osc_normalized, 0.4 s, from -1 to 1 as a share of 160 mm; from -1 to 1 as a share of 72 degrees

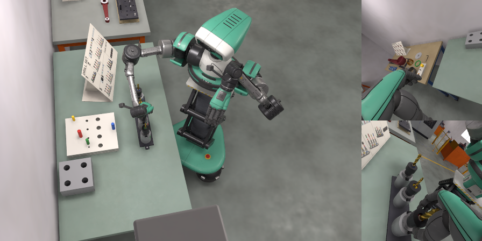R 400 -244 143, 0 -1 -100, -99 -15 1, 35, tips 15 21 124, 24 71 126, 6 70 125, -10 42 56, -22 42 51. L 437 154 539, 0 0 -100, -100 0 0, 96, tips 15 12 123, 21 -106 124, 4 -106 125, -13 -107 122, -28 -104 102. Base. Camera 1299 336 1834, -49 -19 -85, -47 88 8

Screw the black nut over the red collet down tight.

[0.005, -0.006, -0.003, -0.003, -0.005, -0.657, 0.58, 0.000, 0.000, 0.000, -0.003, -0.005, -0.006, 0.000, 0.000, 0.000, 0.003, 0.009, -0.004, 0.000, 0.000, 0.000, 0.000, 0.000, 0.000, 0.000, 0.000, 0.000, -1.00, 0.000, 0.000, 0.000, 0.000, 0.000, 0.000, 0.000, 0.000, 0.000, 0.000, 0.000, 0.000, 0.000, 0.000, 0.000, 0.000, 0.000, 0.000]
